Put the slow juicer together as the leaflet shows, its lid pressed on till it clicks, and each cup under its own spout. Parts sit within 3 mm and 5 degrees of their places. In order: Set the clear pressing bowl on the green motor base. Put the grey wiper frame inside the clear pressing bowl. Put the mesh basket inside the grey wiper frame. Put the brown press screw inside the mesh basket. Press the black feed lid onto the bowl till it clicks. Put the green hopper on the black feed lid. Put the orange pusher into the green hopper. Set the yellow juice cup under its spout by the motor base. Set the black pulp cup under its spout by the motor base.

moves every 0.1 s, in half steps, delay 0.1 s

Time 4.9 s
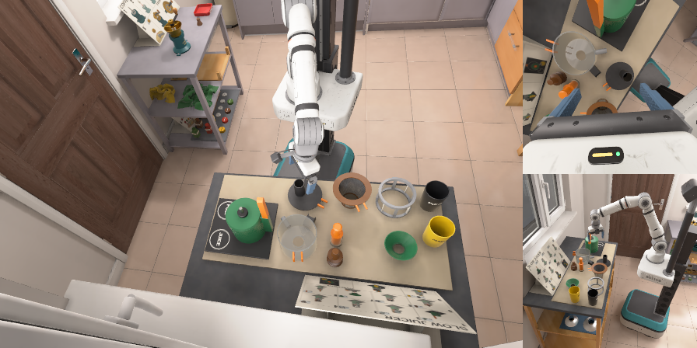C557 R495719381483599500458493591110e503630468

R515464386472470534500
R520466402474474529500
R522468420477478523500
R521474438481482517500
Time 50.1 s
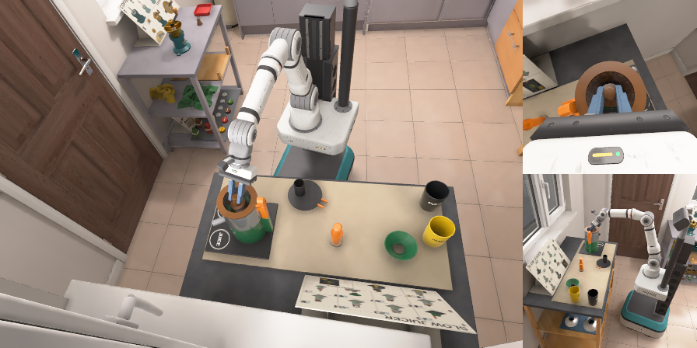C557 R441726369476582448410501543021e489669485

hold
hold
R500508500
R500518500
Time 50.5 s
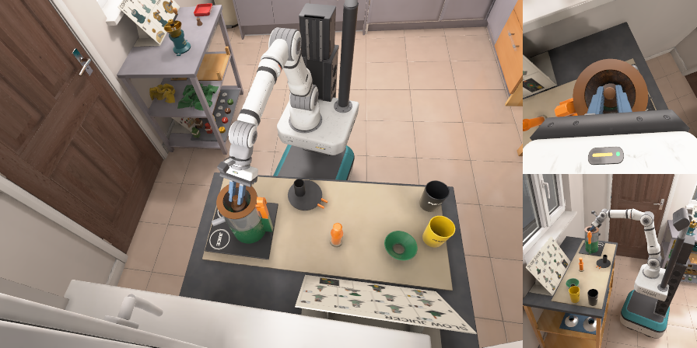C557 R441727369476582448410501543021e489669485

R500522500
R500520500
hold
R501504502
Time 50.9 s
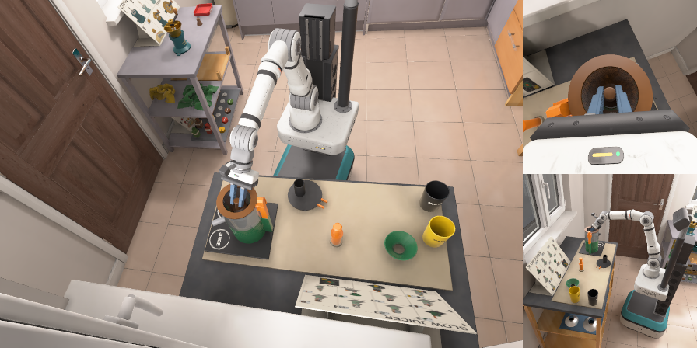C557 R441731369476582448410501543021e489669485

hold
hold
R500504500502500499514
hold
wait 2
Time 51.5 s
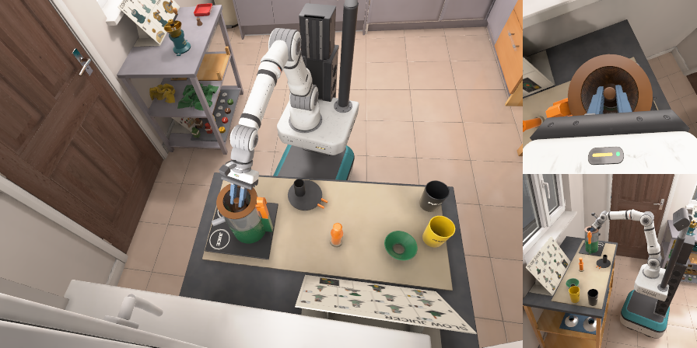C557 R441731369476582448410501544023e489669485

hold
hold
hold
hold
R503476507
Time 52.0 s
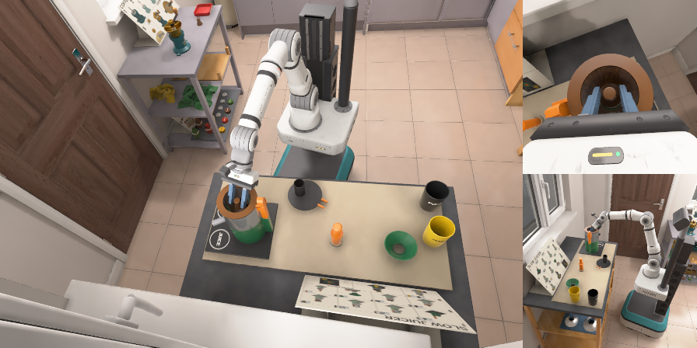C557 R441732369476582448410501544035e489669485

R506450513500500500527
R510438517
R513440518
R532452534
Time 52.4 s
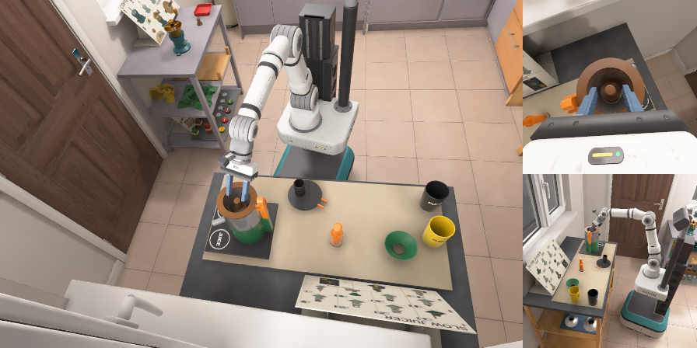C557 R443722372476582448410501543051e490668488

R554468548
R570492559500502500500
R573516562502502499500
R577532560
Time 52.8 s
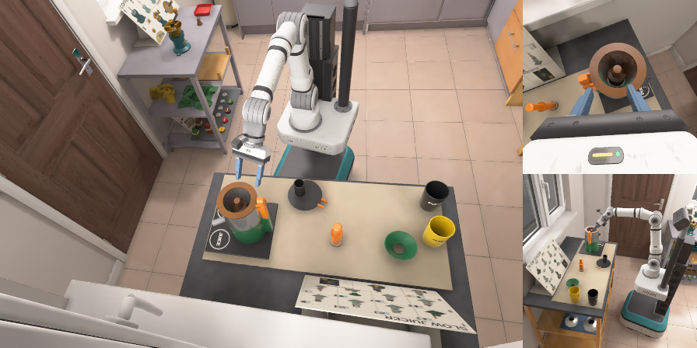C557 R455717383475582448410501544062e496665499

R575542556
R574548553502500499500
R573552551
R570556550
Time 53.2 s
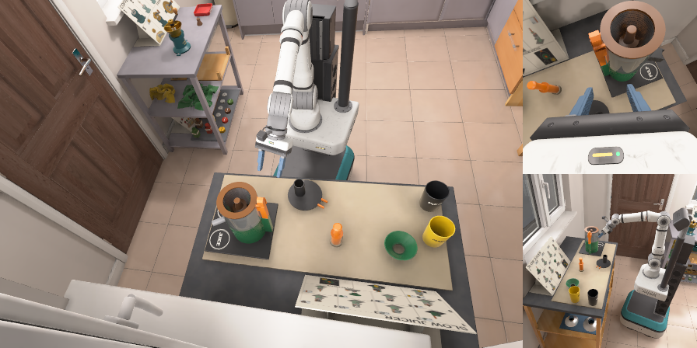C557 R471727395475582449411501545062e502663513

R569560548501500497500
R565566543
R562572541
R556578532502502499500
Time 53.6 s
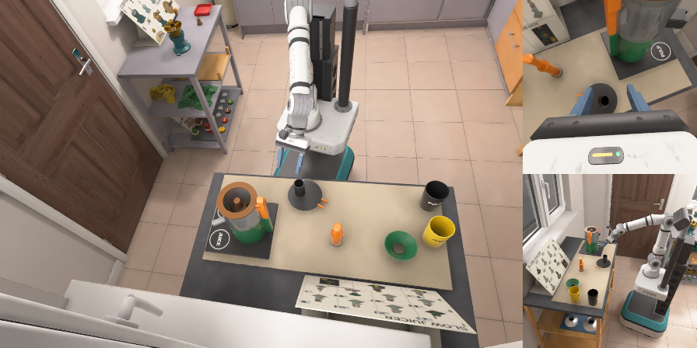C557 R486741406476583449411501545062e503663523

R547582523
R530574509503500497500
R513558499
R503532497
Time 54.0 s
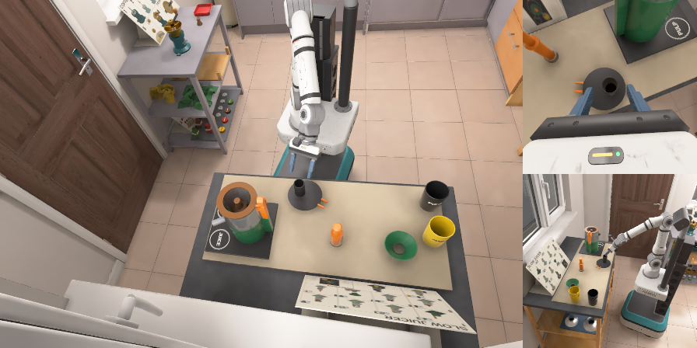C557 R494757409476584451411501546062e503663520

hold
hold
hold
R500500500
hold
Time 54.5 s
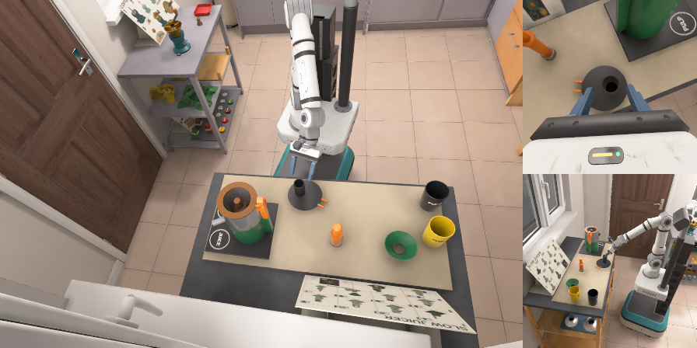C557 R494760409476584451411502546062e503663517

hold
R494522492
R488544483500502500500
R487556480
R489552481
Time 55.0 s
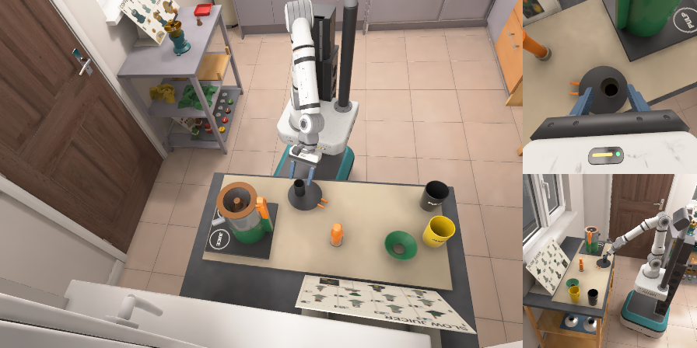C557 R493766407476584451411502547062e503663512

R489548481
R492542482
R496526491
hold
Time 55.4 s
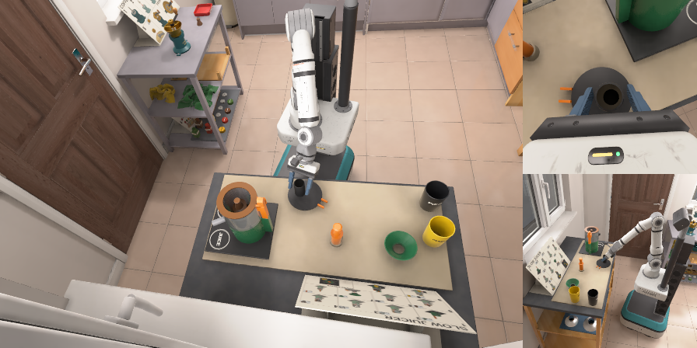C557 R491776403476584451412502547062e503664501

hold
R500498500500500500460
R500500500500500500460
R500500500500500500460
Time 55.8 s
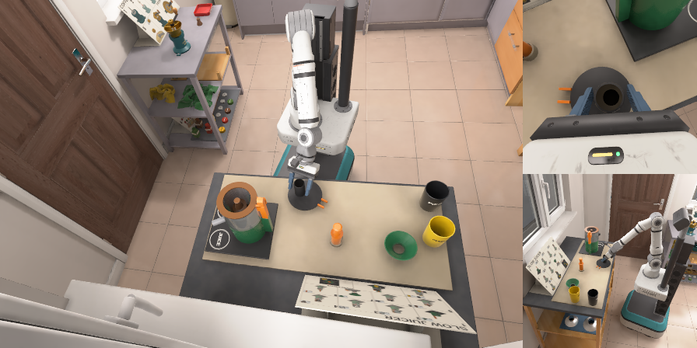C557 R491776403476584451412502547057e503664500

R500500500500500500460
R500498500500500500460
R500498500500498500490
R500496500500500500490
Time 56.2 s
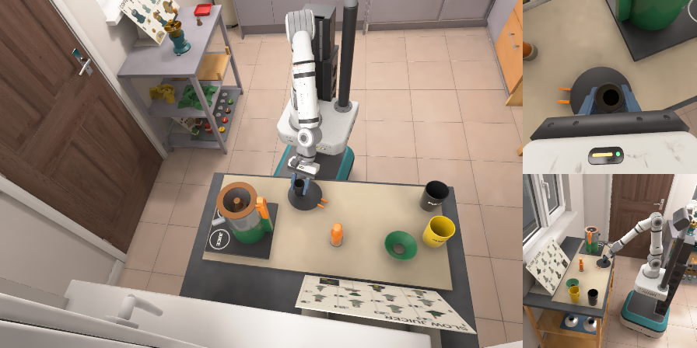C557 R491776403476584451411502546041e503664500

R500480500500500500490
R500460500500500500500
R498444501
R500438500
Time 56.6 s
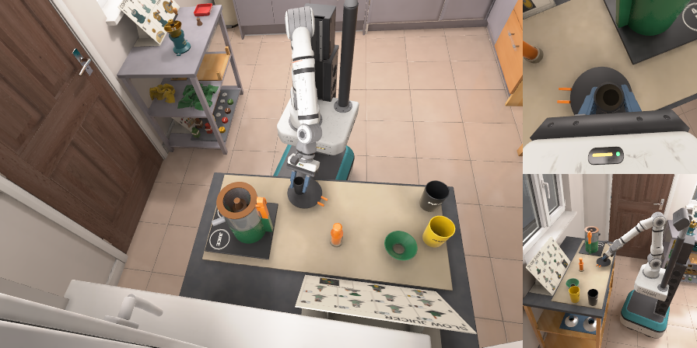C557 R491771403476584451411501546041e503664503

R500460500
R500486500
hold
hold
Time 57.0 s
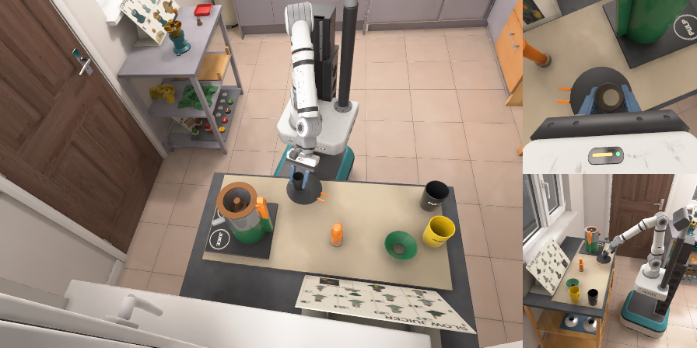C557 R491764403476584451411501546041e503663509

hold
R500476500500498500500
R497448499500494500500
R495420498500492500500
R490404493500490500500
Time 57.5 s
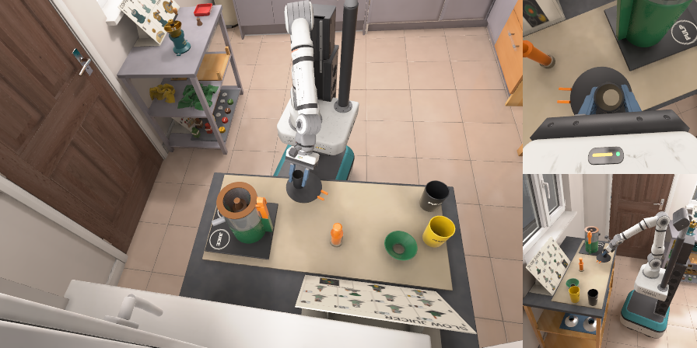C557 R491758403477584451410501544041e503663512

R484398488500488500500
R476398485500488500500
R466402478500488500500
R458406475498488501500
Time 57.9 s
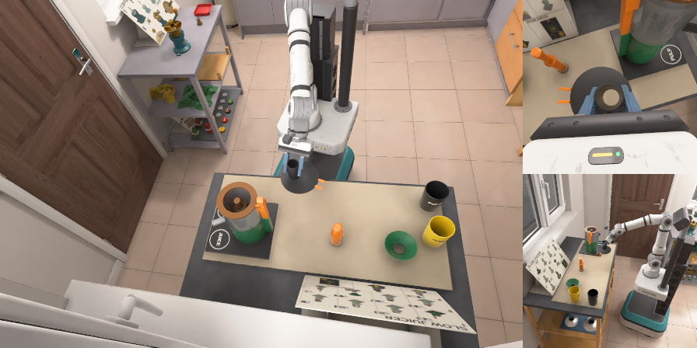C557 R487737400481584449407502536041e503663519

R449416468498488501500
R441422465500488500500
R434432459500488500500
R428442455498490501500
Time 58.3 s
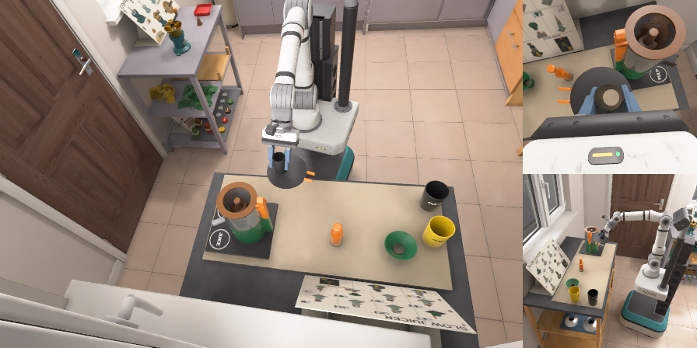C557 R476718394487584447404502527041e502663515

R420454452498490501500
R416464450500488500500
R414476448500488500500
R411488447498488501500
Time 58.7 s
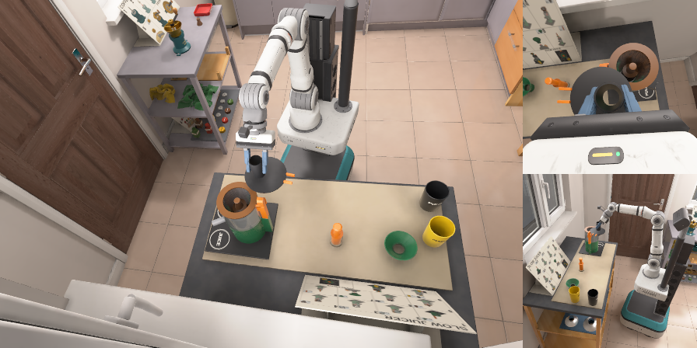C557 R460707383492584446402502518041e496664501

R411502447498488501500
R417516451500490500500
R441530465500492500500
R467536480498494501500
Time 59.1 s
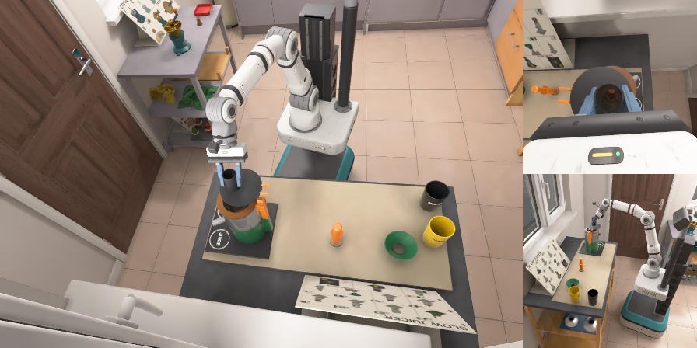C557 R441707371497584446400502509041e485670485

R488522492
hold
hold
R501498502
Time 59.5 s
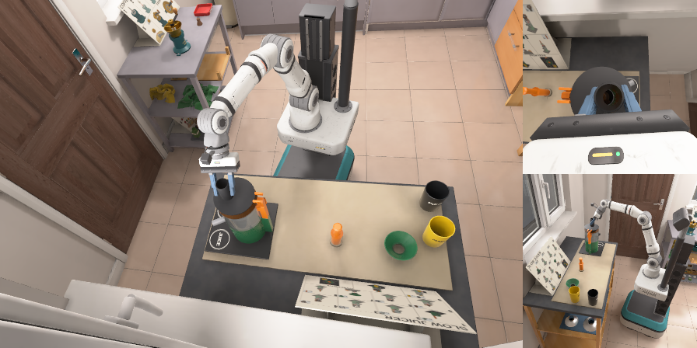C557 R436712368498583445400502506041e482672482

hold
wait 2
R502506499
R504512498500498500500
R504516498
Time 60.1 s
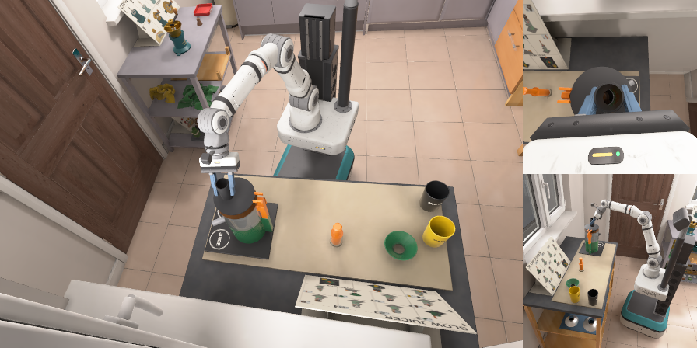C557 R436713369498583445400502507041e482672482

R502518499
R501520502
R501518502
R501510502
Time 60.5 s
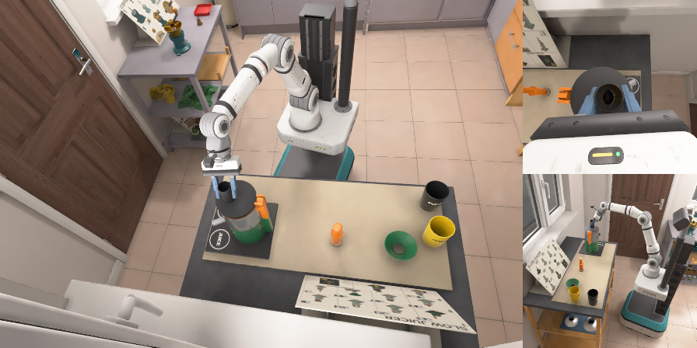C557 R437717368498583445400502506041e482672482

hold
hold
R500510500
R500514500
R500520500
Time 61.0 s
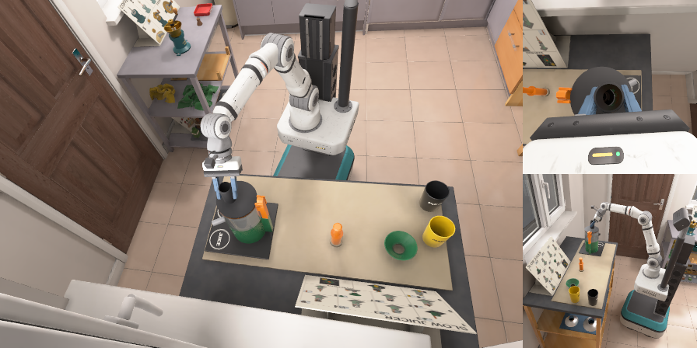C557 R437718368498583444400502506041e482672482

R499526498
hold
hold
R500516500
R500508500
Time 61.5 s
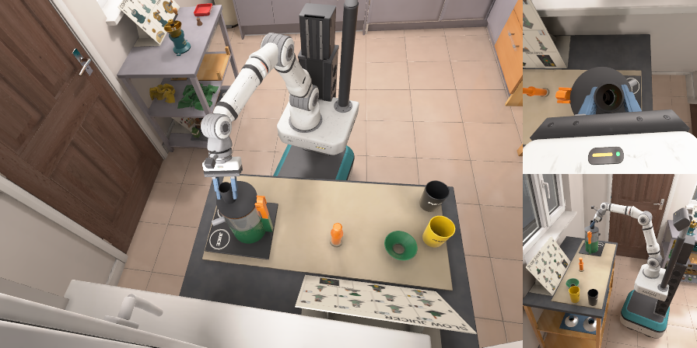C557 R437718368498583444400502506041e482672482

R500498500
R498490501
R498488501
hold
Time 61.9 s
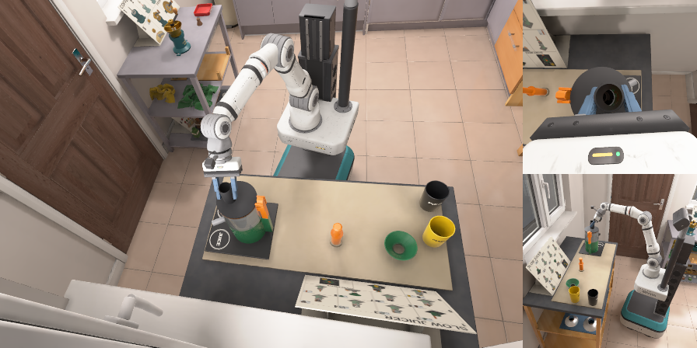C557 R437718368498583445400502506041e482672482

hold
hold
hold
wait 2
R501500502
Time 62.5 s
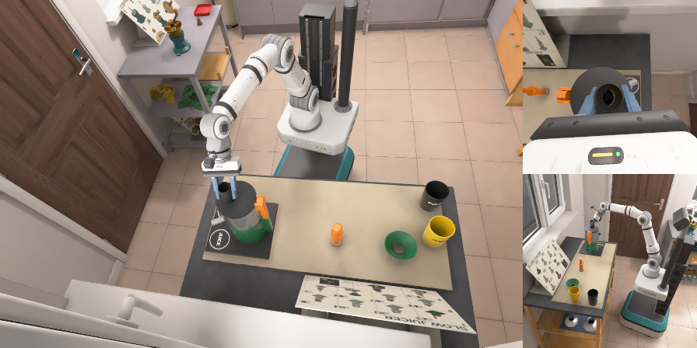C557 R437717368498584445400501506041e482672482

R500506500500498500517
R500504500
hold
hold
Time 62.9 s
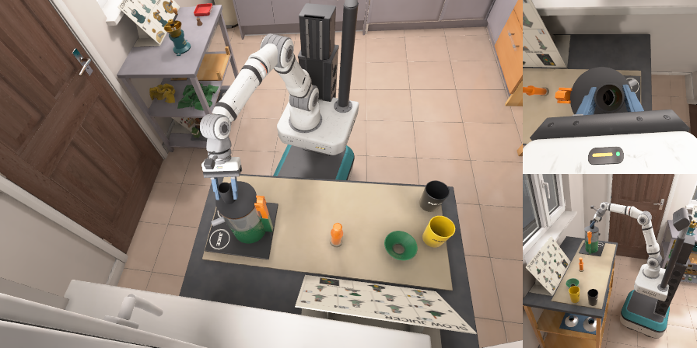C557 R437718368498583445400501505051e482672482

hold
hold
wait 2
R499478513
R501456528500500500540
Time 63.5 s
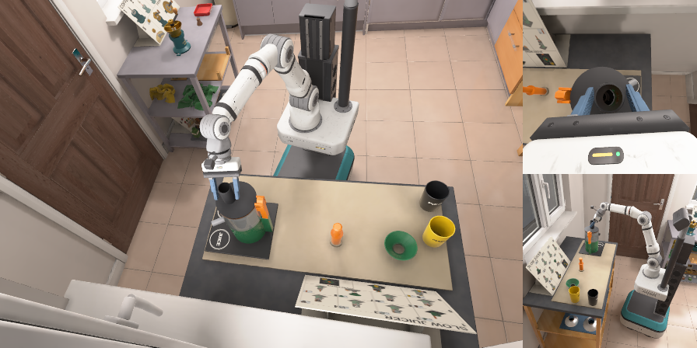C557 R437718368498584445400501505058e482672482

R503444536500500500540
R506444534500500500540
R527448532500498500540
R554456529498494501537
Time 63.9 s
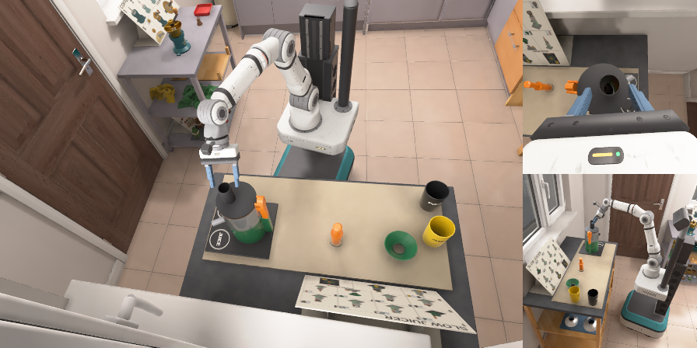C557 R437707375499583445400501505072e484670487

R581478515498492501500
R598504500498492501500
R605522491499492498500
R604528487499490498500
